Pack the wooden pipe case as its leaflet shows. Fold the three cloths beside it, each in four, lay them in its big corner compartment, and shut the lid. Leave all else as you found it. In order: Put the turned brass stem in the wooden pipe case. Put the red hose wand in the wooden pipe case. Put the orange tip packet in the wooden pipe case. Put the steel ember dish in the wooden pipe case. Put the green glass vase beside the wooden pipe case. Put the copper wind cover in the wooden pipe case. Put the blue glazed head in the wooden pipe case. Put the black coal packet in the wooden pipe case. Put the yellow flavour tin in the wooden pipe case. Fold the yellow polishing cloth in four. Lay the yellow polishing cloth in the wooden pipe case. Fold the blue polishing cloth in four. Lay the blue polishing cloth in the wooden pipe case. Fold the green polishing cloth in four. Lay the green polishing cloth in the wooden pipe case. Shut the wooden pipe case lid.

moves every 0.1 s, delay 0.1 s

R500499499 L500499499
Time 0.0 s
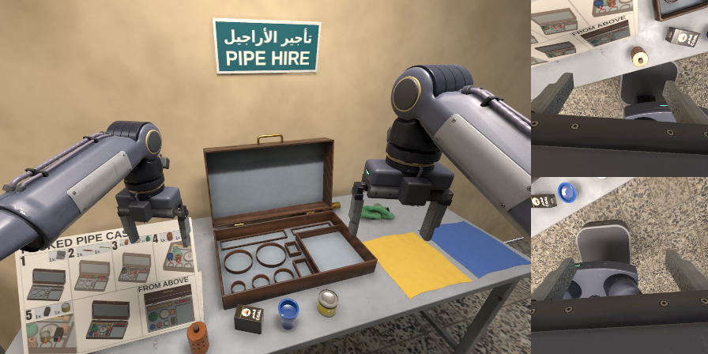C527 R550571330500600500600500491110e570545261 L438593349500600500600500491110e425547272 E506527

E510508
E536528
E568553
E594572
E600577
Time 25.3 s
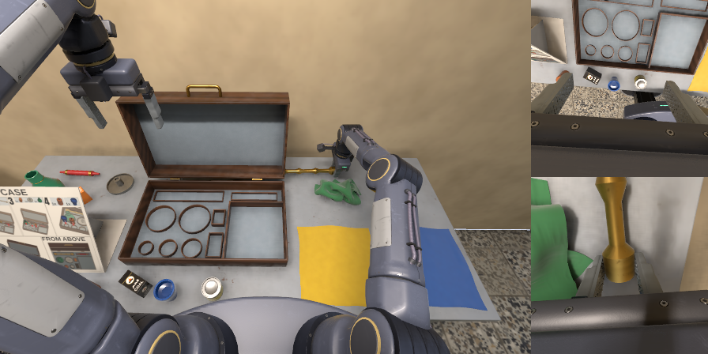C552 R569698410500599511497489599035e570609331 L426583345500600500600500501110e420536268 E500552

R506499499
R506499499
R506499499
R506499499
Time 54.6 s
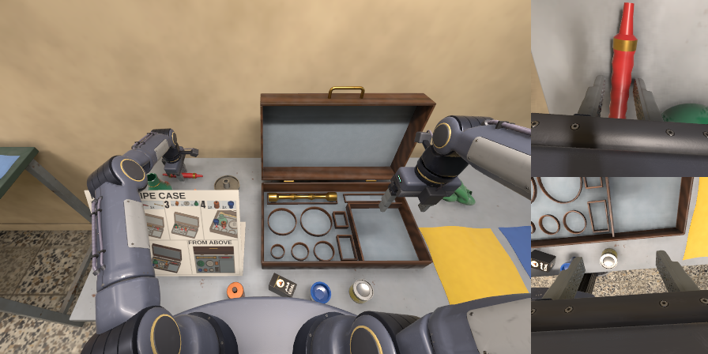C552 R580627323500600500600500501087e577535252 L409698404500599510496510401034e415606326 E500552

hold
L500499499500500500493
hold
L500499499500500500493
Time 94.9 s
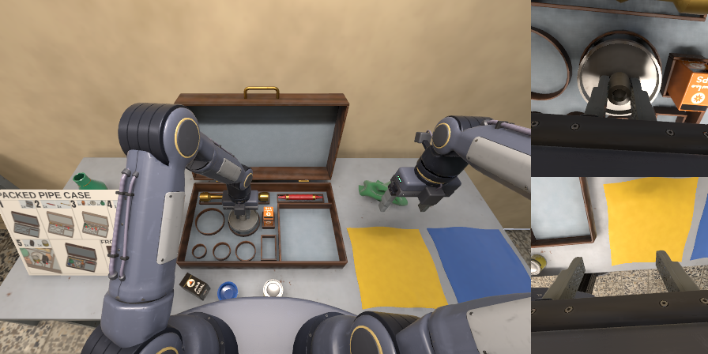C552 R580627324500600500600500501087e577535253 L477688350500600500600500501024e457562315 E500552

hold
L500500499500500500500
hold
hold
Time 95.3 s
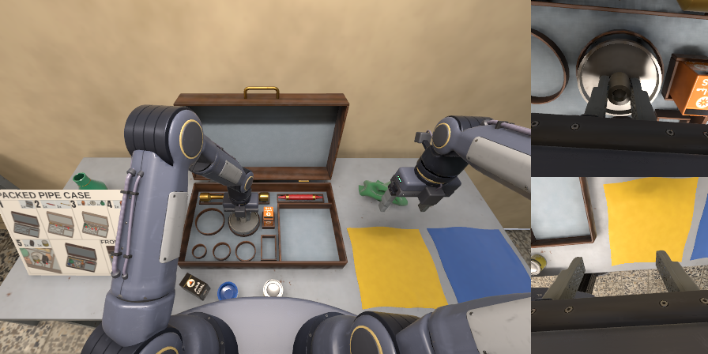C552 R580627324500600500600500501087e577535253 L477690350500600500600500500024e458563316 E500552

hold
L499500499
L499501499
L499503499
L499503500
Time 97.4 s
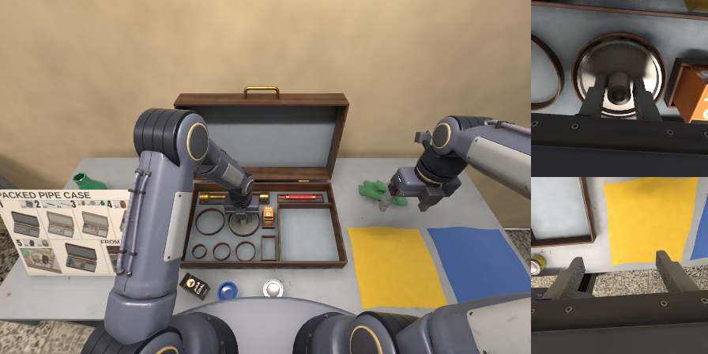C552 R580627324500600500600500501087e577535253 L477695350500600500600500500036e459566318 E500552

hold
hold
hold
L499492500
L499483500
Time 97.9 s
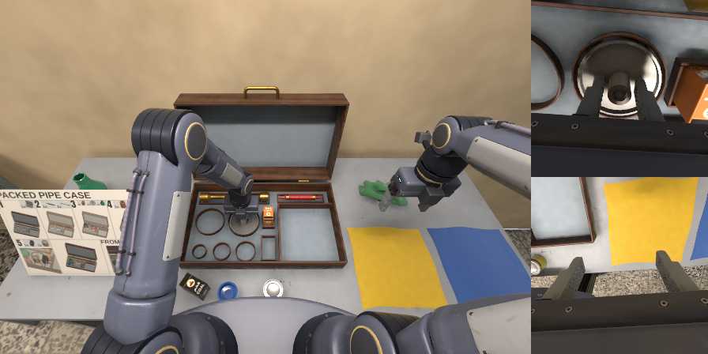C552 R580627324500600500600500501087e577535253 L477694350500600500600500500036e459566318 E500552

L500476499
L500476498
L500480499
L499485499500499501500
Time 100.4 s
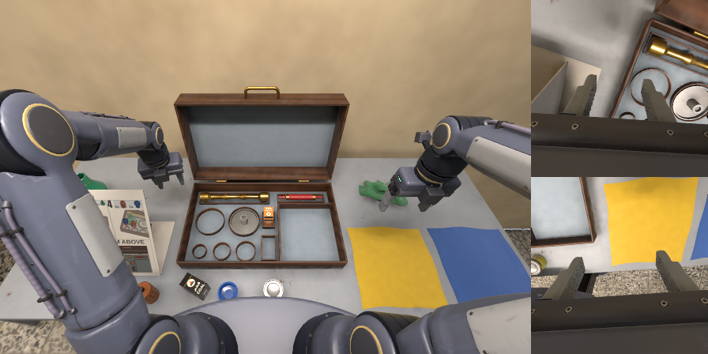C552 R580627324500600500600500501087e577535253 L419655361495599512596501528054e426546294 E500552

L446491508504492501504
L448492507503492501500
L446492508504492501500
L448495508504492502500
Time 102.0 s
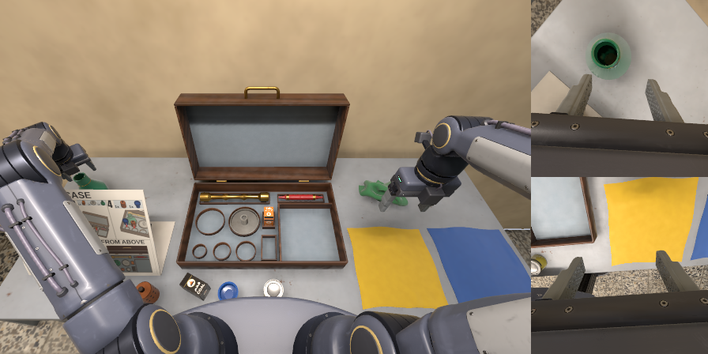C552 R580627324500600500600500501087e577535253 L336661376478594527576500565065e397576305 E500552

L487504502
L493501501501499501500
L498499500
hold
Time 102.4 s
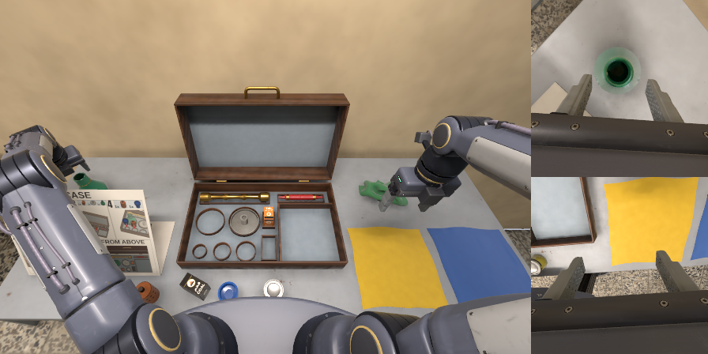C552 R580627324500600500600500501087e577535253 L330664377475593528575500567065e394582306 E500552

hold
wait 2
L502498499
hold
hold
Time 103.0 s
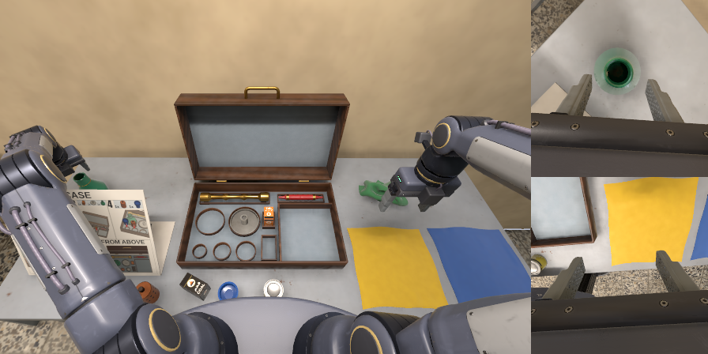C552 R580627324500600500600500501087e577535253 L330663377475593528574500567065e394581306 E500552

hold
L499505501
L498511502500500500497
L496518504
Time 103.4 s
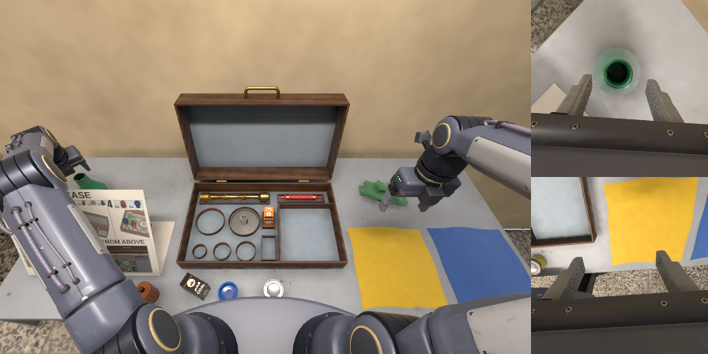C552 R580627324500600500600500501087e577535253 L330665378475593528574500567065e394582306 E500552

L495521505
L495522504
L496518504500499500497
L496512502
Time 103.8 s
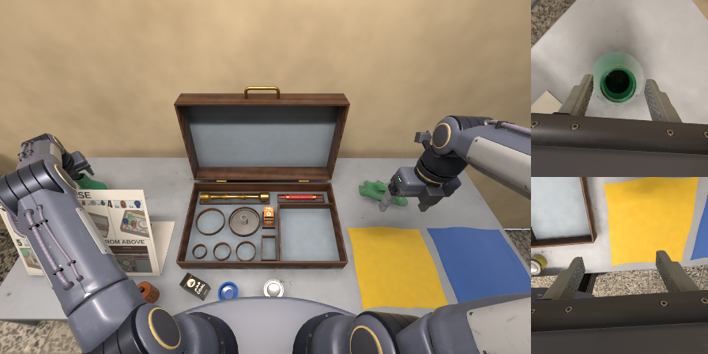C552 R580627324500600500600500501087e577535253 L328674379475593528574500567059e392591309 E500552

L498508501
L499504500
hold
hold
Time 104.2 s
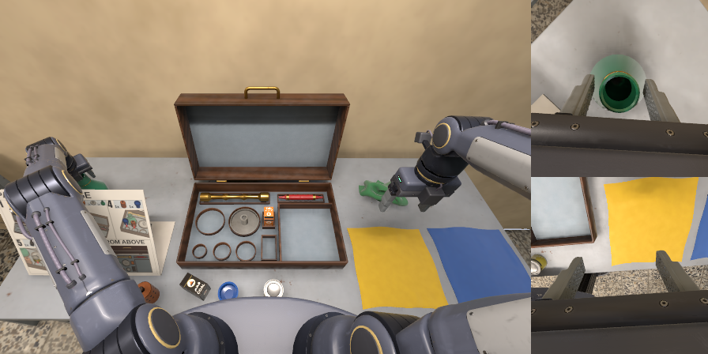C552 R580627324500600500600500501087e577535253 L327677380475593527574500568059e392596310 E500552

L501498499
hold
hold
L501498499500500500491
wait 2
L501499499500500500491
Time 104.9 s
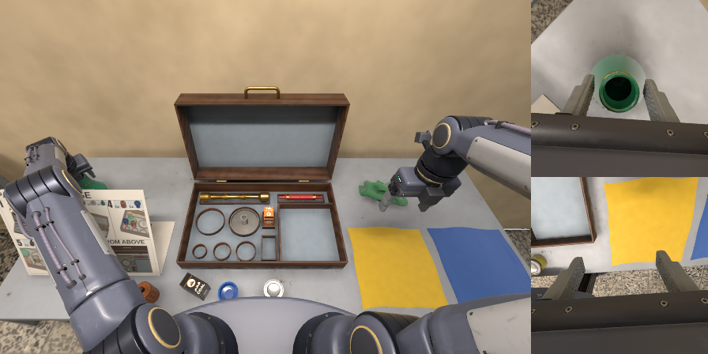C552 R580627324500600500600500501087e577535253 L327677380475593527574500568050e392596310 E500552

L501499499500500500491
L501499499500500500491
L501499499500500500491
hold
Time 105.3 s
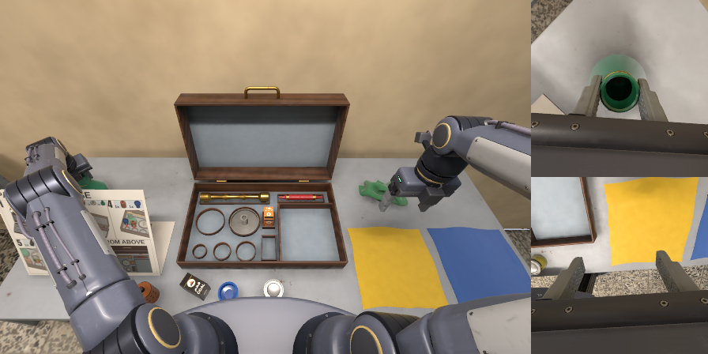C552 R580627324500600500600500501087e577535253 L327677380475593527574500568041e392596310 E500552

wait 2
L502492498
L503483498
L504470497
L506461496
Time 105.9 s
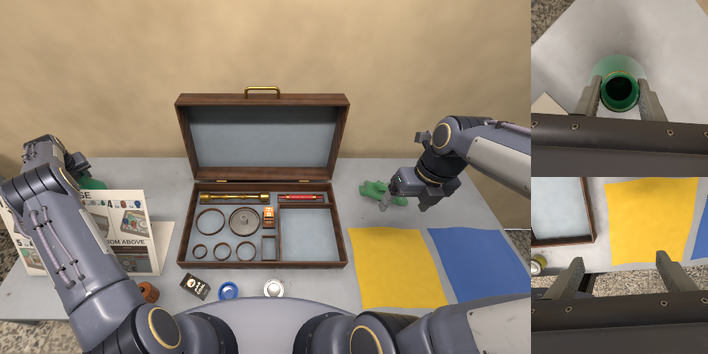C552 R580627323500600500600500501087e577535252 L328672380476593527574500568041e393591309 E500552

L510455495501501501500
L516456495
L527463494500503500500
L536473493500504500500
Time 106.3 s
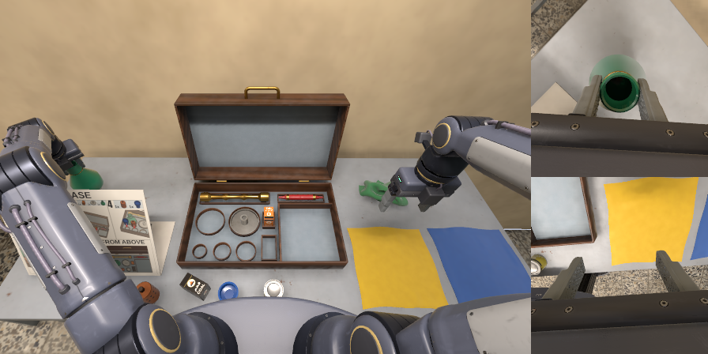C552 R580627323500600500600500501087e577535253 L332657378475593528574500567041e396580306 E500552

L544484494500505500500
L547491494500505500500
L549495495500506500500
L548496494500506500500
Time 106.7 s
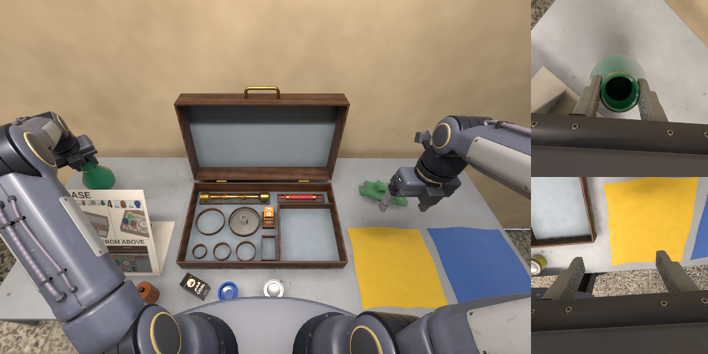C552 R580627323500600500600500501087e577535253 L350651376477593530579500561041e404565302 E500552

L548497494500505499500
L549497494500505499500
L549497494500506500500
L548497494500506500500
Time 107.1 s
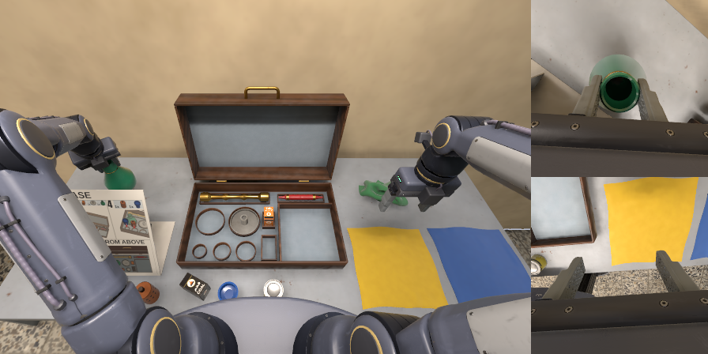C552 R580627324500600500600500501087e577535253 L370651375480593531584500555041e412555298 E500552

L548497495500506500500
L548497495500505500500
L548496494500505500500
L548496494500506499500
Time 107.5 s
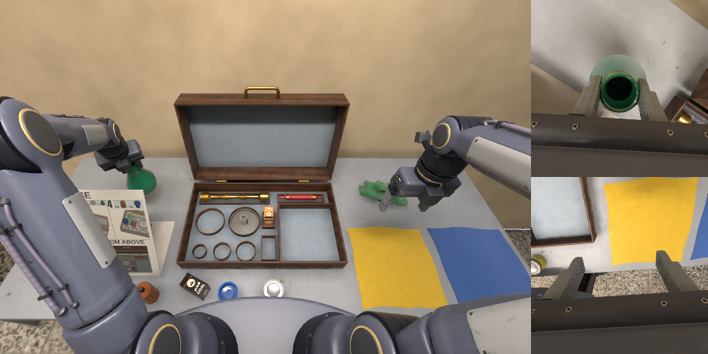C552 R580627324500600500600500501087e577535253 L389650373482593533588500548041e420549295 E500552

L548497493500506500500
L546498493500506500500
L548498490499508500500
L546499486500509500500
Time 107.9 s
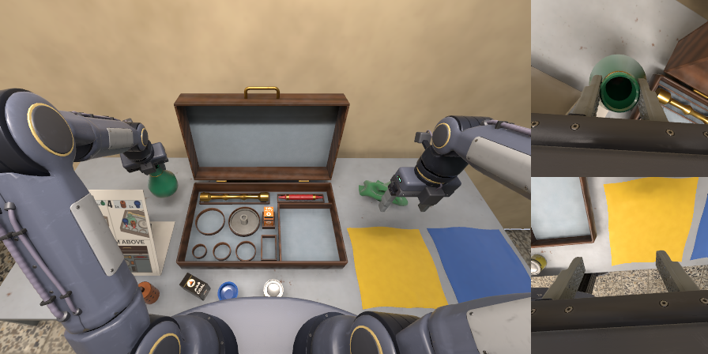C552 R580627324500600500600500501087e577535253 L409650371485593534592500540041e428544293 E500552

L544500481500511500500
L542501477500513500500
L541501474500514499500
L539502473500514499500
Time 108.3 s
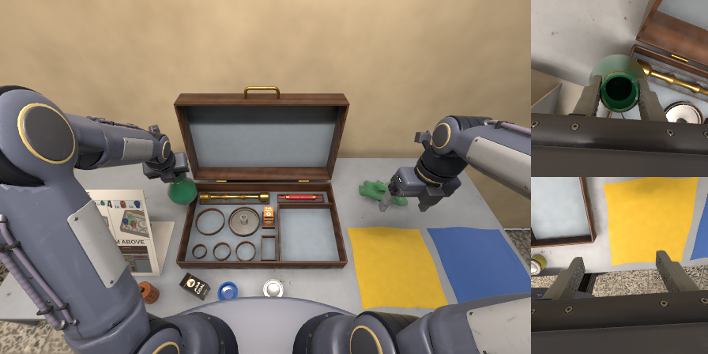C552 R580627324500600500600500501087e577535253 L427651363491593536597500524041e433540288 E500552

L539505472500514500500
L537510473500514500500
L529518479499511500500
L518524486499507500500
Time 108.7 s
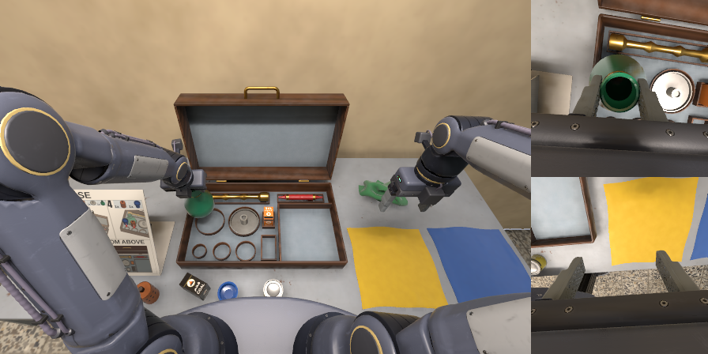C552 R580627324500600500600500501087e577535253 L443654353498593538600500505041e436537284 E500552

L509525492
L503523496
L501517498
L499512498
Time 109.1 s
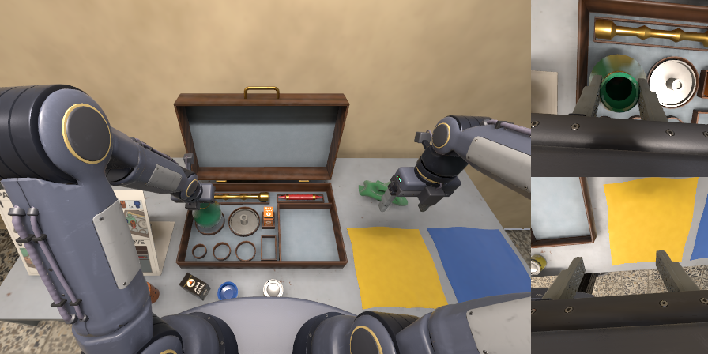C552 R580627324500600500600500501087e577535253 L446665351500593537600500501041e442541291 E500552

L500505498
hold
hold
L499498499
L499499500
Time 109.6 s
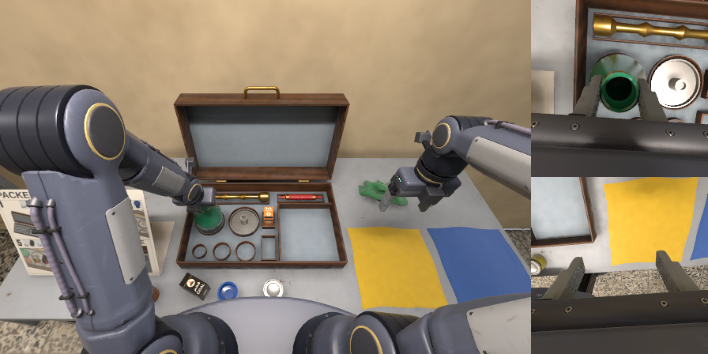C552 R580627324500600500600500501087e577535253 L446667350500593537600500501041e444542294 E500552

L499503500
L499506500
L498507500
L498506500501500500500
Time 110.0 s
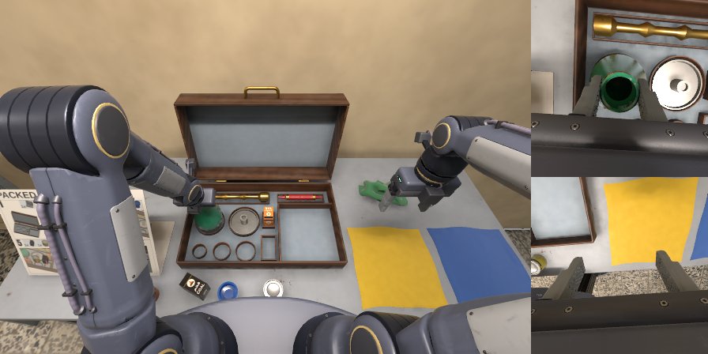C552 R580627324500600500600500501087e577535253 L446669351500593537600500501041e444543295 E500552

hold
hold
hold
L500499499
L500500499
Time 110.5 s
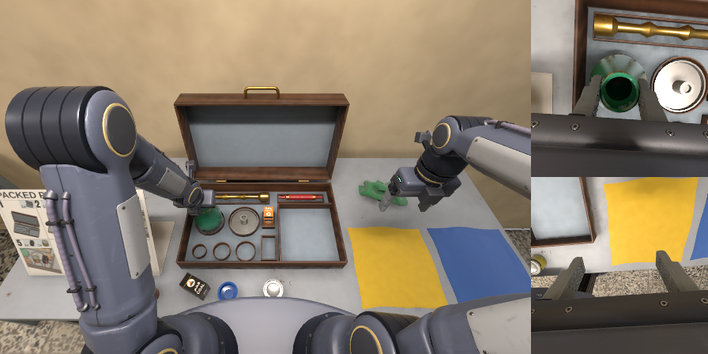C552 R580627324500600500600500501087e577535253 L446671351500593537600500501041e445545297 E500552

L500501499
L500502499
L500503499
L500504499
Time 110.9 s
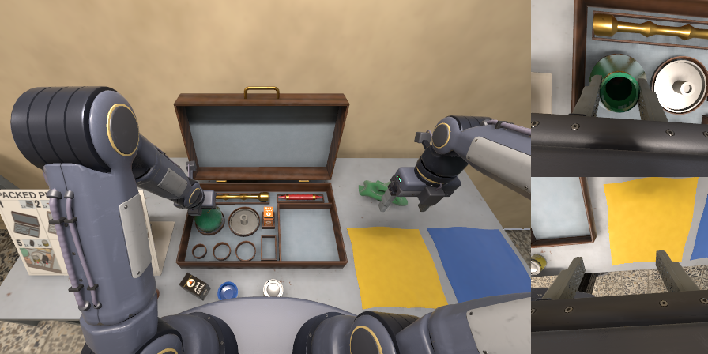C552 R580627324500600500600500501087e577535253 L446672351500593537600500501041e446545298 E500552

L500504499499500500500
L500504498
L500504498
L500503498
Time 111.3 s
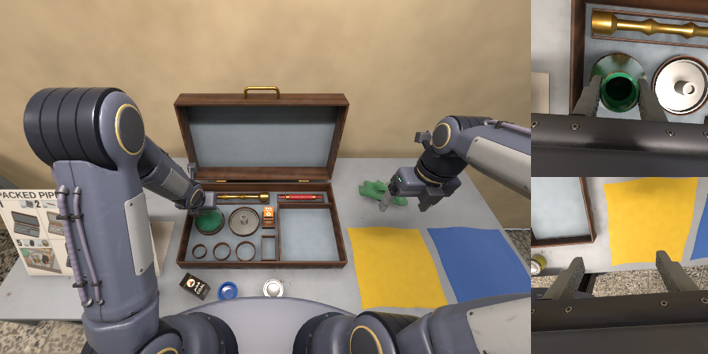C552 R580627324500600500600500501087e577535253 L446674351500593536600500501041e446547300 E500552

L500502499
L500498499
hold
hold
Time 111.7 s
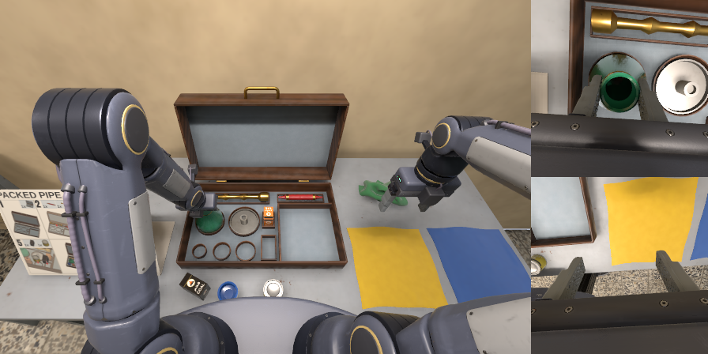C552 R580627324500600500600500501087e577535253 L446675351500593537600500501041e447547301 E500552

hold
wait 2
L499500499500500500516
hold
hold
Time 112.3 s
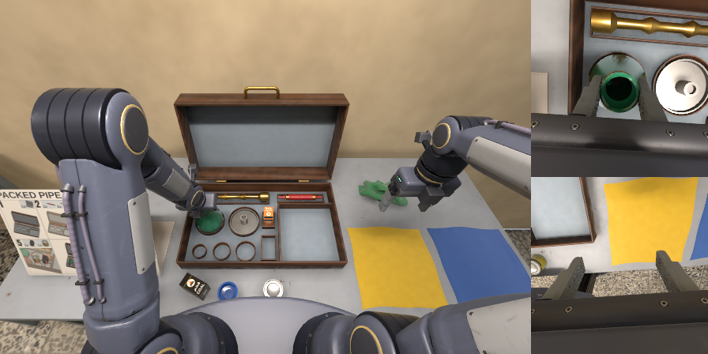C552 R580627324500600500600500501087e577535253 L446675351500593536600500501041e447547301 E500552

hold
hold
L500499499
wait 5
L499500499
L498500499
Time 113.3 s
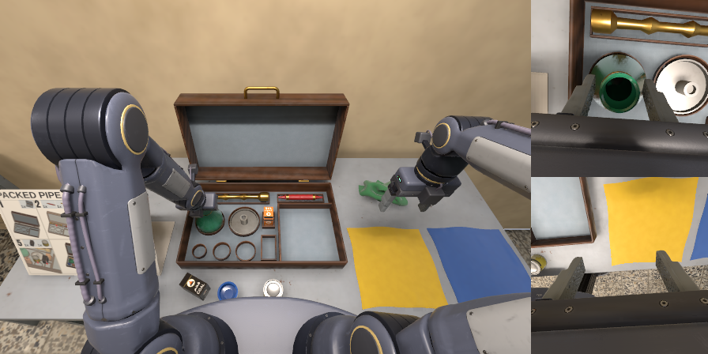C552 R580627324500600500600500501087e577535253 L446675351500593536600500501057e447547301 E500552

hold
hold
hold
L500494496
L500487494
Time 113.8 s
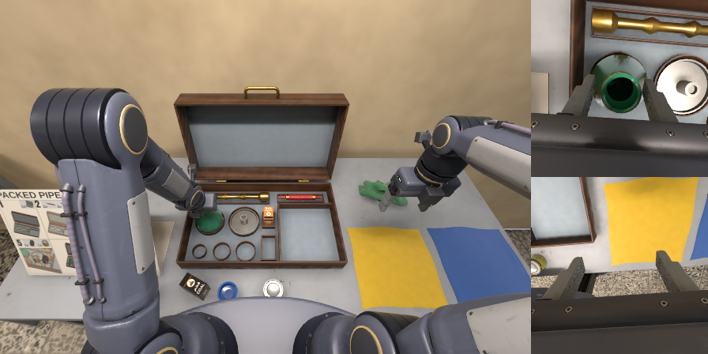C552 R580627324500600500600500501087e577535253 L446675351500593536600500501057e446547301 E500552

L500480491
L500476490
L500477490
L499481492
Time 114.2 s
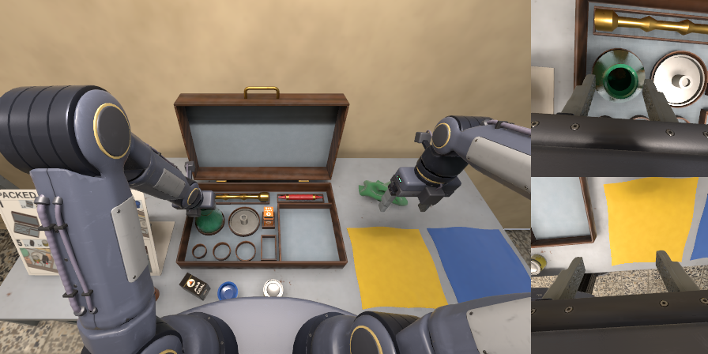C552 R580627324500600500600500501087e577535253 L446667348500593537600500501057e444541291 E500552

L499485494
L500489495
hold
L500498498
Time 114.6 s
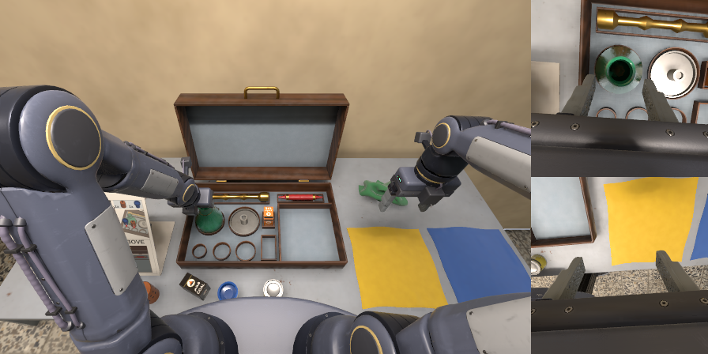C552 R580627324500600500600500501087e577535253 L446662346500593536600500501057e442538287 E500552

hold
hold
R492503499 L499498498499500500500
R483507500 L499498497498500500503
R473511502 L499497495497500500500
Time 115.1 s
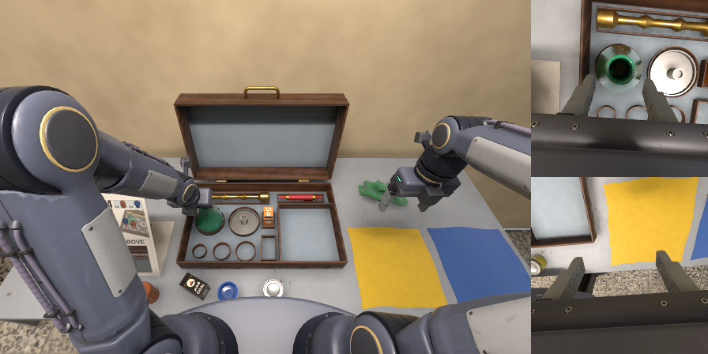C552 R579628324500600500600500501087e577535253 L446661345500593536600500501057e441538286 E500552

R466514503 L500497493495500500506
R459518503 L499496491494500500500
R455519504 L499496490494500500508
R453520504 L499496490494500500500
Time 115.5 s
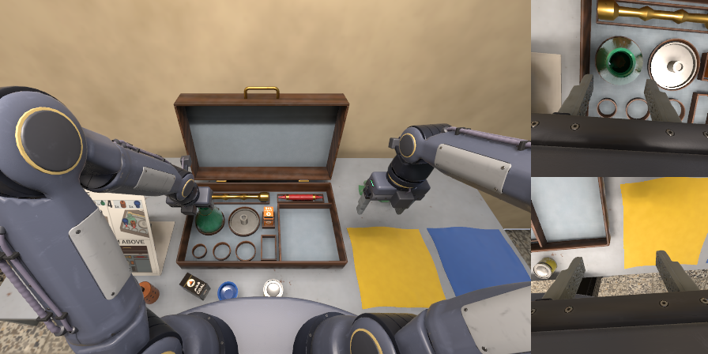C552 R566634325500600500600500501087e576535258 L446660343500595530600500501063e438538284 E500552

R453521503 L500496491493500500503
R453521503 L500495491493500500500
R454520504 L500496490493500500500
R453520504 L500496490493500500500
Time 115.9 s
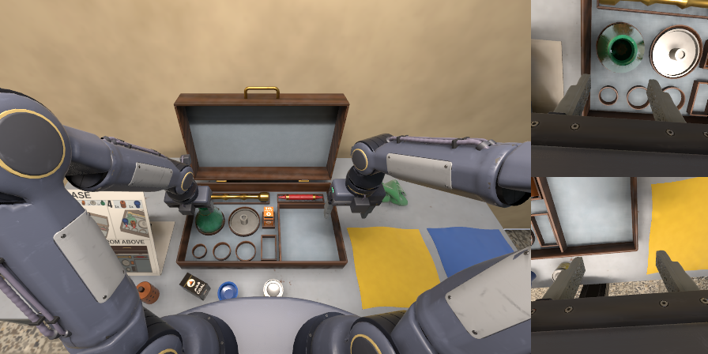C552 R544644327500600500600500501087e570536274 L446658339500598520600500501068e435537282 E500552

R454520504 L500495491493500500505
R454520504500501500500 L500495490493500500500
R454520504 L500495490494501500500
R458518503 L499496491494500500500
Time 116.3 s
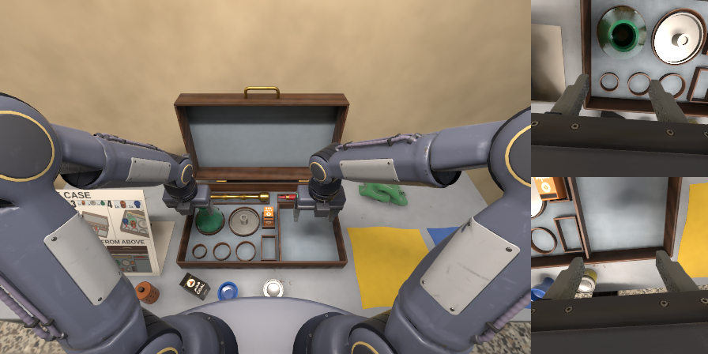C552 R528651328500600500600500501087e563538285 L446657336500599511600500501073e434537282 E500552

R463516503 L500496492495500500503
R470513502 L500497493496500500500
R475511502 L500497494496500500500
R482508501 L500498495497500500500
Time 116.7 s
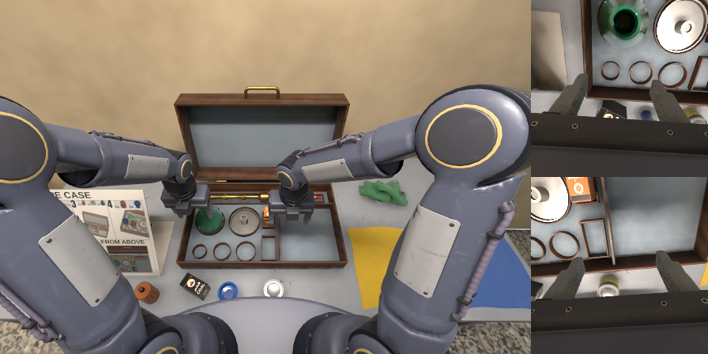C552 R512658330501600500600499500087e551542294 L446655333500600504600500500076e433537281 E500552

R487505500 L501498497498500500500
R493502500
hold
hold
